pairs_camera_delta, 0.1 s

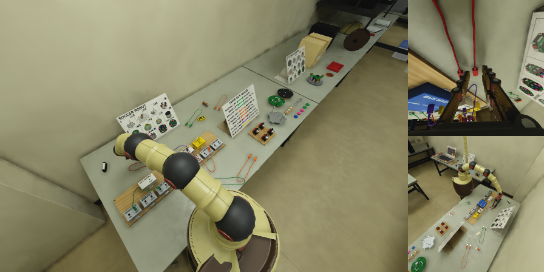R -379 144 1188, 42 23 88, -39 -82 41, 31. Base. Camera 1082, 1 -61 -80

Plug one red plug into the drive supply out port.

position x=+3 y=+2 z=+5 | base forward=+0 left=+0 turn_left=+0.0
